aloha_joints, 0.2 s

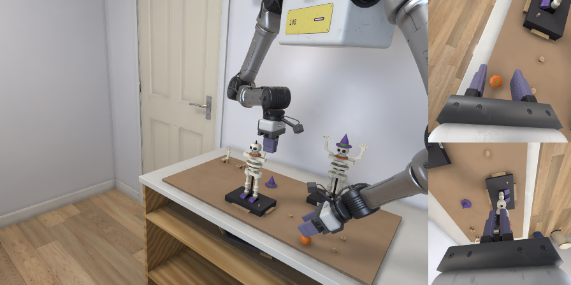R joints 10 26 -84 125 13 -99 146, 130 -46 1050, 0 0 -100, 86 51 0, 6. L joints 3 42 -99 88 -74 -36 -72, 98 159 873, 47 -53 -70, -74 -67 0, 47. Torso joints 765. Base. Camera 623 754 1366, -32 -89 -32, -94 32 5
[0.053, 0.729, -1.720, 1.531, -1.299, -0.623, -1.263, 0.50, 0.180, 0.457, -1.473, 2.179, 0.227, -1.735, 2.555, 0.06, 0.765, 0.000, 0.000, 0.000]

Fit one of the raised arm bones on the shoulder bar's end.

[0.053, 0.729, -1.720, 1.531, -1.299, -0.623, -1.263, 0.50, 0.177, 0.458, -1.473, 2.164, 0.223, -1.718, 2.551, 0.00, 0.765, 0.000, 0.000, 0.000]
